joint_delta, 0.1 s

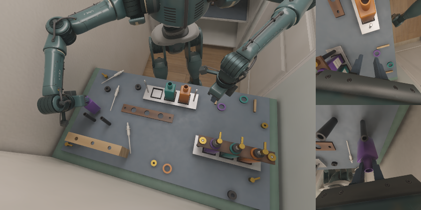R joints 105 67 -116 66 -78 111 3, 380 -532 150, -49 6 -87, -11 -99 0, 23. L joints 112 17 -113 83 113 -78 96, 500 59 179, 0 1 -100, -60 80 0, 32. Torso joints 427. Base. Camera 756 -176 783, -40 -2 -91, 16 98 -9

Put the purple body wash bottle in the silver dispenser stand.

R521479528516547536612494 L500500500500500500500500 B500500500
